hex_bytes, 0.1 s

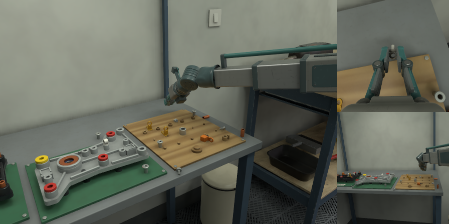R -2 410 1103, -36 65 67, 90 7 42, 14. Base. Camera 464, -1 38 92, 100 1 0

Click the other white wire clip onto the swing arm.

72D7107528636E59B8FFF800800800
